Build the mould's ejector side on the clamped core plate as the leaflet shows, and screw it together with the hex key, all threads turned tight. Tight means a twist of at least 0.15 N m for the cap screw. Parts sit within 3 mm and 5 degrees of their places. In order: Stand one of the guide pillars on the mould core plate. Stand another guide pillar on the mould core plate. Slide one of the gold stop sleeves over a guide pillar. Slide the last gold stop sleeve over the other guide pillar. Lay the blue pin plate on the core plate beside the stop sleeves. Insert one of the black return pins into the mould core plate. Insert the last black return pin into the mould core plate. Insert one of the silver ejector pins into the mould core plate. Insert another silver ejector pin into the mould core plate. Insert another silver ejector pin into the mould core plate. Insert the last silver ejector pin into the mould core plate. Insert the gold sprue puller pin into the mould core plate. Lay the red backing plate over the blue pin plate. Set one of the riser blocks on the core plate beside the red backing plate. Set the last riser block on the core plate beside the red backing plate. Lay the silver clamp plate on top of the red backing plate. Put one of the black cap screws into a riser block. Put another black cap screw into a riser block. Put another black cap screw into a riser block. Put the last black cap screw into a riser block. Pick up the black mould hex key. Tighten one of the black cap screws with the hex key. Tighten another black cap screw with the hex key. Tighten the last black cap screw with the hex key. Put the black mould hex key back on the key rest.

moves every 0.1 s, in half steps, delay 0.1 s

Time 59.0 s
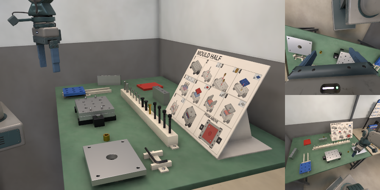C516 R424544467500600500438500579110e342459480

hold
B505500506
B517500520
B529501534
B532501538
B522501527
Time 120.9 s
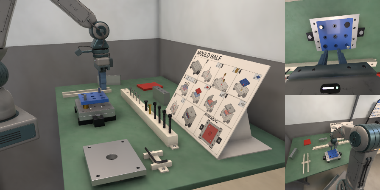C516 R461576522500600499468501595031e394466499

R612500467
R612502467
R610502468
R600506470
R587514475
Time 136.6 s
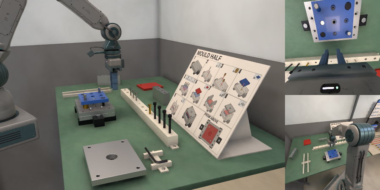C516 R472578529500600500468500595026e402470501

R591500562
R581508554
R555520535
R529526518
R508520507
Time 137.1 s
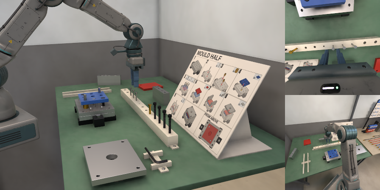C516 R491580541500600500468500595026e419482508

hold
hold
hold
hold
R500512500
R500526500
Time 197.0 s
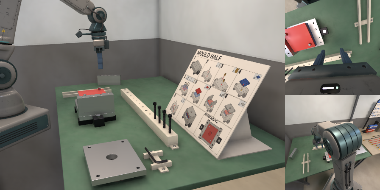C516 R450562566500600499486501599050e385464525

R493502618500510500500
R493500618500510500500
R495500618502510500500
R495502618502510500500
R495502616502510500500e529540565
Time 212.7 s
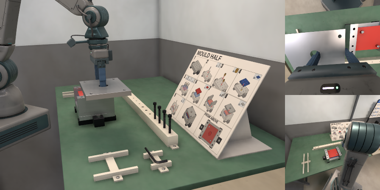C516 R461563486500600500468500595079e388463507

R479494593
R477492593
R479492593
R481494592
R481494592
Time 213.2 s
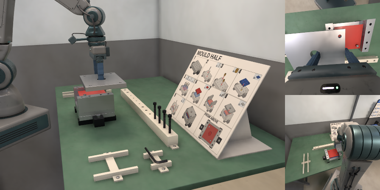C516 R456563510500600500468500595079e380461510

R479498591
R478504589
R481520582
R484536569
R491542541
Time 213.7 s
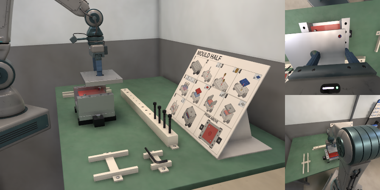C516 R452566533500600500468500595079e380461514

R496538517498500498500
R498520500
hold
hold
hold
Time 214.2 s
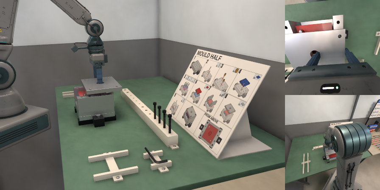C516 R450574539500600501468499595079e384462518

hold
hold
R500494498
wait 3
R487496495
R476498491
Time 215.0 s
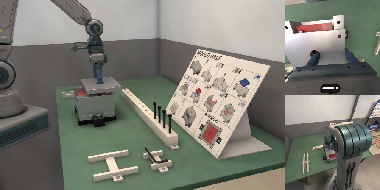C516 R450574539500600500468500595079e384462518

R467498489493500497500
R467496489
R472500492
R480502492496498499500
R489502494
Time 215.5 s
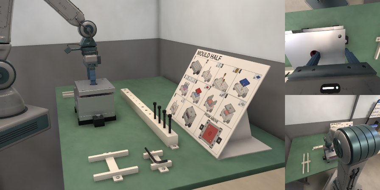C516 R443576537501600499468501595079e379461515

R495500497
R500500498
R500500498
R500498498
hold
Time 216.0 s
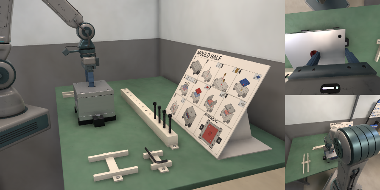C516 R442578536500600499467501594079e379461515

hold
R500502498500500500513
hold
hold
R500500500498500498500
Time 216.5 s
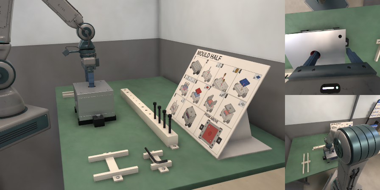C516 R442578536500600500467500594092e380461515

R500492500
R500474500
R503452497
R509430494
R525424482500500500487
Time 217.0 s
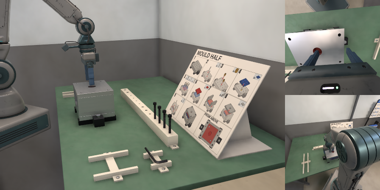C516 R442571536501600499467501594092e376460514

R548426467
R571446450500500502485
R585470440
R592490435500500500485
R594498432
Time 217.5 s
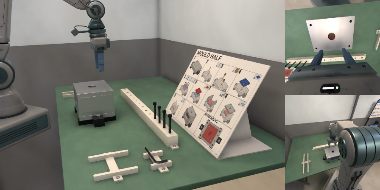C516 R458557525500600499467501594050e378460512

R594500432500502500485
R594502432
R594502432500500500493
R592500433
R592500433500500498500
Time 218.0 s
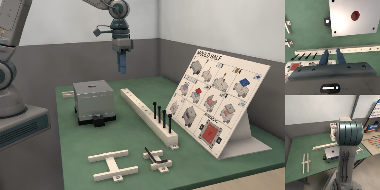C516 R482557507499600500467500594027e398467514

R594502432
R592510435
R589526438
R572548447
R553572462
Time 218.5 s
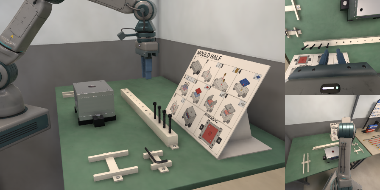C516 R505560491500600500467500595027e420479510

R530578479
R512566491
R502540500
R498516500
hold
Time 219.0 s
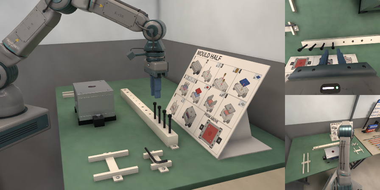C516 R511575486500600500467500595027e430488508

hold
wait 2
R498516500
R494532501
R494540501
R498534500
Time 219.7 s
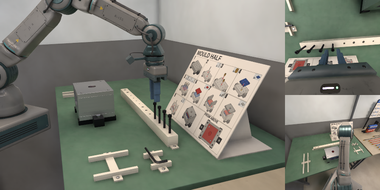C516 R510580487500600500467500595027e431489508

R500520500
hold
hold
R500500500500500500474
R500500500
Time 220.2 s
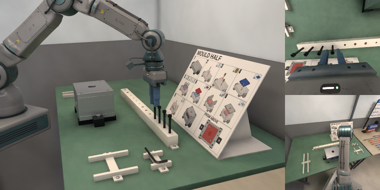C516 R510583487500600500467500595027e432490508

hold
hold
R500496500
R500482500
R500466500
R498452500
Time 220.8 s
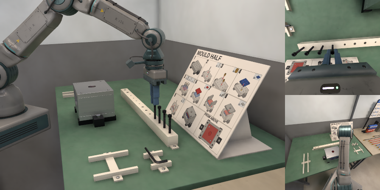C516 R510581487500600500467500595012e432490508

R498440502
R490424512
R479412525
R460416543
R443432559
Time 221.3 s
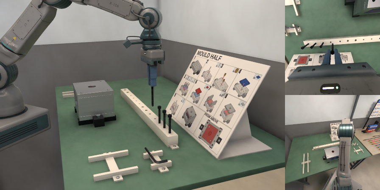C516 R507563490501600500467501595012e425483509

R432454572500500502500
R425468580
R424478582
R422480583
R424480582
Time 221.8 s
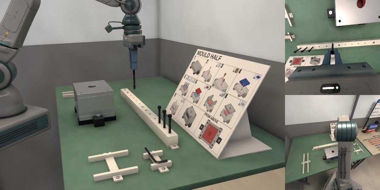C516 R489553509500600500467500595012e407471515

R424480582
R424482582
R422482583
R424480582
R423480580
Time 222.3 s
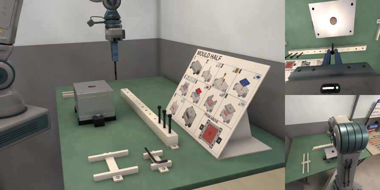C516 R469548531500600499468501595012e388463517

R430486575
R438496565
R458510544
R478522523
R494518510
